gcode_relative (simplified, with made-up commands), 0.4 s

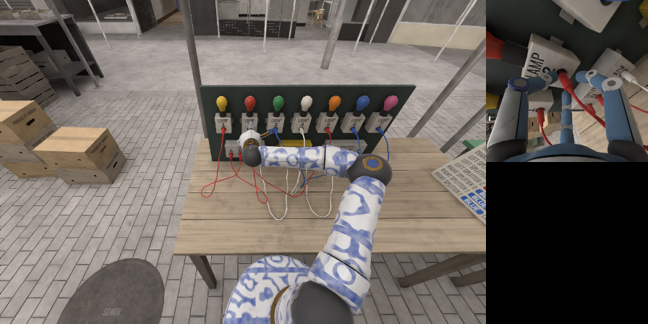R 702 120 258, 94 1 -34, -34 2 -94, 33, tips 0 -25 146, 21 12 146, -21 12 146. Base. Head 0 46. Camera 21 151 775, 70 0 -72, 0 -100 0

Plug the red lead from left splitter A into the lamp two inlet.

G91 G1 X-1.2 Y-1.1 Z-1.3 A0.0 B-1.0 C0.5 S24.0
M100 (thumb) 0.0 4.6 0.0
M100 (index) -4.1 -2.2 0.1
M100 (middle) 4.3 -2.3 -0.1
